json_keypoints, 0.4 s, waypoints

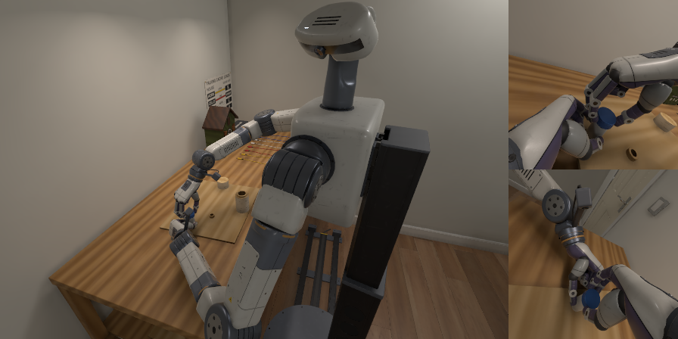R 534 84 80, 0 -1 -100, 25 97 -1, 29, tips 15 26 124, 24 69 125, 5 70 124, -9 40 59, -21 39 54. L 534 90 35, 15 -85 -50, -98 -17 1, 14, tips 16 -27 124, 15 -67 125, 7 -45 63, -10 -43 56, -22 -42 51. Base. Camera -70 616 711, 43 -75 -50, -87 -49 -1
{"right": {"points": [534.0, 85.2, 199.7, 528.0, 60.6, 79.9, 540.2, 107.6, 79.5], "thumb": [15.1, 26.1, 123.7], "index": [23.9, 69.4, 125.0], "middle": [5.5, 70.0, 124.5], "ring": [-9.5, 39.8, 59.3], "little": [-20.7, 39.4, 53.8]}, "left": {"points": [516.9, 192.7, 95.5, 517.6, 87.4, 35.5, 551.3, 93.3, 35.3], "thumb": [15.6, -26.9, 123.9], "index": [15.4, -66.8, 124.9], "middle": [6.7, -45.5, 62.6], "ring": [-10.3, -43.0, 56.0], "little": [-22.0, -41.8, 50.7]}, "base": [0.0, 0.0, 0.000]}

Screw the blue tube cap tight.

{"right": {"points": [534.1, 85.5, 197.5, 520.1, 75.1, 77.6, 547.2, 95.7, 77.5], "thumb": [18.1, 54.0, 113.4], "index": [21.9, 54.0, 120.2], "middle": [5.4, 55.7, 119.5], "ring": [-10.0, 41.2, 56.6], "little": [-20.6, 39.6, 52.1]}, "left": {"points": [516.7, 193.2, 96.0, 524.6, 89.1, 35.9, 544.3, 92.6, 35.8], "thumb": [17.3, -49.5, 116.4], "index": [18.3, -44.5, 117.4], "middle": [6.8, -44.7, 63.3], "ring": [-10.4, -43.2, 55.9], "little": [-21.6, -41.8, 50.7]}, "base": [0.0, 0.1, 0.000]}
